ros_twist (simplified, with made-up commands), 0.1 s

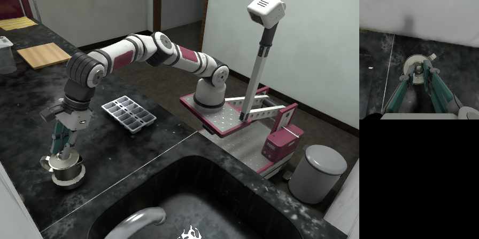R 1096 195 130, 41 0 -91, 26 -96 12, 20. Camera 1136 762 659, -48 -61 -63, -82 57 7

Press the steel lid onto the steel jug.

twist: {linear: {x: -0.001, y: -0.003, z: 0.008}, angular: {x: 0.02, y: 0.03, z: 0.00}}
gripper: {position: 0.030}
